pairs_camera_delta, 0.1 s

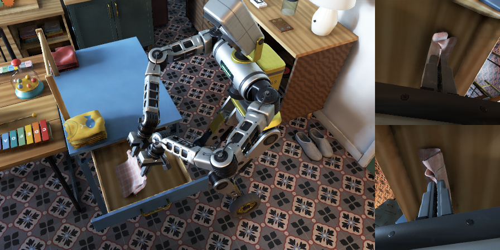R -241 132 1423, -41 74 54, 79 -1 62, 3. L -188 209 1356, -41 74 53, -79 0 -62, 3. Base. Camera 1949, 0 -65 -76

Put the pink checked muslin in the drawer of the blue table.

R: position x=+14 y=+7 z=+19 rotation rx=+1.0 ry=+0.8 rz=-0.6 grip=-3 | L: position x=+14 y=+7 z=+19 rotation rx=+0.8 ry=+1.1 rz=-1.0 grip=-3 | base forward=+0 left=+0 turn_left=+0.0
